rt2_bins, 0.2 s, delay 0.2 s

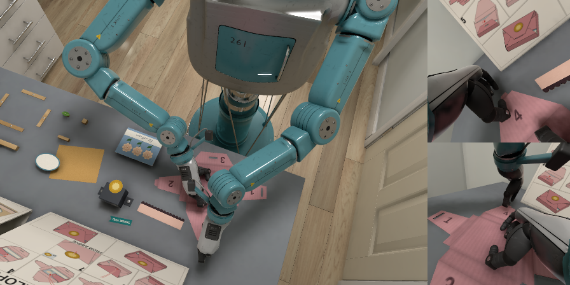R 474 -46 818, -6 50 -86, 99 12 0, 27, tips 17 18 106, 16 76 107, 6 44 74. L 622 -22 834, -1 0 -100, -100 3 1, 16, tips 17 -25 106, 17 -69 108, 6 -43 74. Base. Camera 718 -29 1733, -40 -3 -92, -19 98 5

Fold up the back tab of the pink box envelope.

0 128 128 128 128 128 128 178 128 128 128 128 128 128 128 128 128 128 128 127 128 128 128 211 128 128 128 128 128 128 128 128 128 128 128 128
